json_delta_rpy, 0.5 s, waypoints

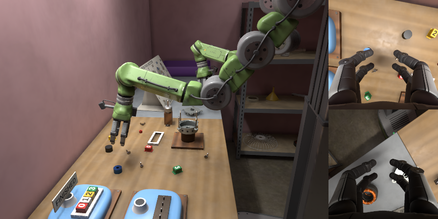R 375 -387 114, -24 11 -96, 41 91 0, 30, tips 18 -23 147, 18 23 147, -18 23 147, -18 -23 147. L 637 227 112, 22 5 -97, 26 -96 1, 45, tips 18 31 147, 18 -30 147, -18 -30 147, -18 31 147. Base. Camera 214 987 563, 28 -89 -37, -96 -28 -4

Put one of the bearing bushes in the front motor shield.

{"right": {"position": {"x": -34.4, "y": -62.9, "z": -44.4}, "rotation": {"roll": 2.8, "pitch": 7.0, "yaw": -12.1}, "grip": 0.24, "thumb": {"thumb_x": 0.0, "thumb_y": -0.2, "thumb_z": 0.0}, "index": {"index_x": 0.0, "index_y": 0.1, "index_z": 0.3}, "middle": {"middle_x": 0.0, "middle_y": 0.0, "middle_z": 0.3}, "ring": {"ring_x": 0.0, "ring_y": -0.1, "ring_z": 0.3}}, "left": {"position": {"x": 1.5, "y": 69.3, "z": -41.4}, "rotation": {"roll": 2.0, "pitch": -6.8, "yaw": 7.8}, "thumb": {"thumb_x": 0.0, "thumb_y": 0.3, "thumb_z": 0.4}, "index": {"index_x": 0.0, "index_y": -0.3, "index_z": 0.1}, "middle": {"middle_x": 0.0, "middle_y": -0.3, "middle_z": 0.1}, "ring": {"ring_x": 0.0, "ring_y": 0.1, "ring_z": 0.1}}, "base": {"forward": -0.1, "left": 0.1, "turn_left": 0.0}}
